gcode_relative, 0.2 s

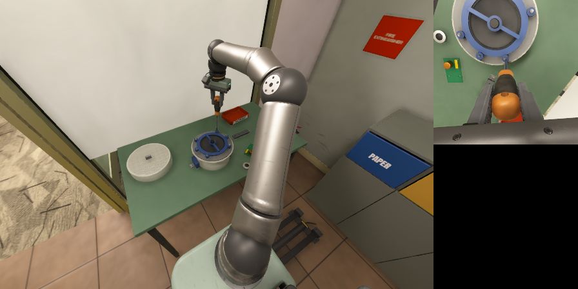R 579 -230 300, 0 0 -100, 84 54 1, 31. Base. Camera 2 109 722, 59 -34 -73, -50 -86 0

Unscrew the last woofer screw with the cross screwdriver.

G91 G1 X-0.6 Y0.2 Z1.4 A0.0 B0.1 C-25.2 S21.2
